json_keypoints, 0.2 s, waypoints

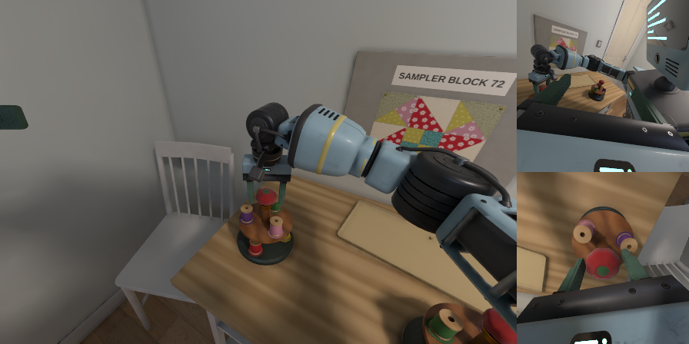R 621 -134 962, 0 0 -100, 27 96 0, 66. L 374 163 1277, -5 -100 -7, -99 4 12, 110. Base. Camera 197 -19 1339, 81 -18 -55, -22 -98 0
{"right": {"points": [621.0, -134.0, 1082.5, 609.5, -175.5, 962.6, 632.4, -93.1, 962.4]}, "left": {"points": [380.7, 282.9, 1285.8, 309.9, 166.2, 1285.4, 438.7, 160.4, 1269.2]}, "base": [0.0, 0.0, 0.000]}

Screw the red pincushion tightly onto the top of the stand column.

{"right": {"points": [620.8, -132.8, 1082.5, 630.2, -176.0, 963.0, 611.7, -92.4, 962.0]}, "base": [0.0, 0.2, 0.000]}
